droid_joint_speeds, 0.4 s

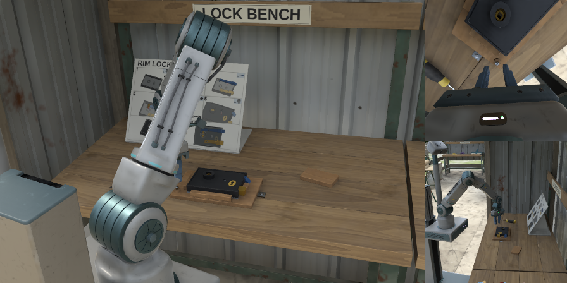R joints 13 38 48 114 -38 46 -90, 478 186 65, -1 0 -100, -55 -84 0, 31. Torso joints 526. Base. Camera -497 -519 754, 77 46 -44, 49 -87 -5

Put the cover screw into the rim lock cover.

[0.00, 0.01, -0.01, 0.00, -0.01, -0.01, 0.00, 0.72, 0.000, 0.000, 0.000, 0.000]
